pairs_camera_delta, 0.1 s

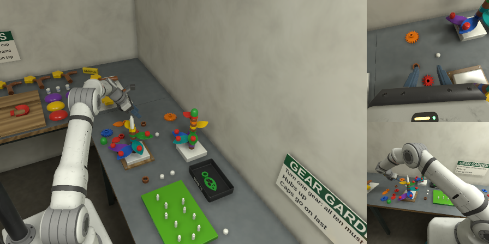R -242 -48 1483, 52 52 67, 35 59 -73, 46. Base. Camera 1037, 4 -78 -62

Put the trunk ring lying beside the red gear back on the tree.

position x=+8 y=+10 z=+61 rotation rx=+1.1 ry=-12.1 rz=-9.2 | base forward=+0 left=+0 turn_left=+0.0
